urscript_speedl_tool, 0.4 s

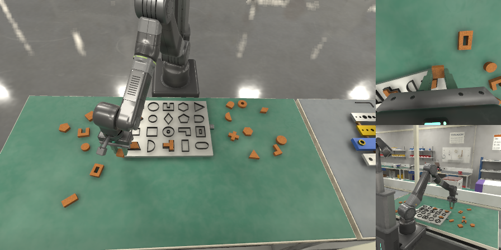R -210 783 433, 0 100 -1, -99 0 15, 29. Base. Camera 853, 6 80 59, 100 -7 0

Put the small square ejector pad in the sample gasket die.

speedl(in_tool([-0.229, -0.032, 0.007, -0.01, 0.00, -0.35]), a=5)
rq_move(255)
set_base([0.000, 0.000, 0.000])
